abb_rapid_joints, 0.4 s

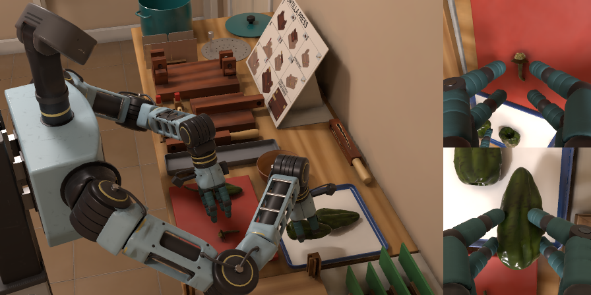R joints 55 40 -56 95 -123 86 -33, 556 -185 79, 26 9 -96, -20 -97 -14, 23, tips 19 -20 131, 19 19 130, -19 29 132, -19 -27 132. L joints 49 16 -64 112 55 -92 -16, 379 -63 93, 7 -33 -94, 10 94 -33, 24, tips 19 20 131, 19 -20 131, -19 -20 131, -19 20 131. Torso joints 680. Base. Camera -51 -1146 1201, 30 73 -61, 92 -40 -3
T_ROB_R: MoveAbsJ [54.5,40.3,-56.3,94.8,-122.8,85.7,-33.2], vmax, fine, tool0;
T_ROB_R: g_MoveTo 23.0;
T_ROB_R: Set_thumb [18.7,-20.4,130.6];
T_ROB_R: Set_index [18.6,18.8,130.4];
T_ROB_R: Set_middle [-18.6,28.9,132.3];
T_ROB_R: Set_ring [-18.6,-27.0,131.6];
T_ROB_L: MoveAbsJ [49.0,16.4,-64.4,111.6,54.6,-92.3,-16.0], vmax, fine, tool0;
T_ROB_L: g_MoveTo 23.6;
T_ROB_L: Set_thumb [18.6,20.1,131.4];
T_ROB_L: Set_index [18.6,-19.6,131.4];
T_ROB_L: Set_middle [-18.6,-19.7,131.1];
T_ROB_L: Set_ring [-18.6,19.9,131.1];
Set_torso [680.0];
Set_base [0.0,0.0,0.0];

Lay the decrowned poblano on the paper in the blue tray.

T_ROB_R: MoveAbsJ [53.1,37.4,-58.7,86.4,-124.9,80.6,-37.1], vmax, fine, tool0;
T_ROB_R: g_MoveTo 22.8;
T_ROB_R: Set_thumb [18.6,-19.0,131.1];
T_ROB_R: Set_index [18.6,19.8,130.6];
T_ROB_R: Set_middle [-18.6,21.0,130.9];
T_ROB_R: Set_ring [-18.6,-21.7,130.5];
T_ROB_L: MoveAbsJ [50.0,16.4,-61.8,107.0,55.3,-91.0,-16.1], vmax, fine, tool0;
T_ROB_L: g_MoveTo 23.7;
T_ROB_L: Set_thumb [18.6,20.2,131.3];
T_ROB_L: Set_index [18.6,-19.8,131.3];
T_ROB_L: Set_middle [-18.6,-19.6,131.0];
T_ROB_L: Set_ring [-18.6,20.0,131.1];
Set_base [-0.1,-0.1,0.0];
